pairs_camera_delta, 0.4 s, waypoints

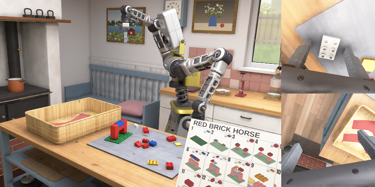R -107 -373 1817, -3 97 24, 5 24 -97, 110. L 302 271 1407, -3 97 25, -97 3 -23, 64. Base. Camera 618, 3 -97 -24

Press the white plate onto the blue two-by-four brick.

R: position x=+0 y=+0 z=+0 | L: position x=+0 y=+0 z=+0 rotation rx=-0.1 ry=+0.0 rz=+0.0 grip=-40 | base forward=+0 left=+0 turn_left=+0.0
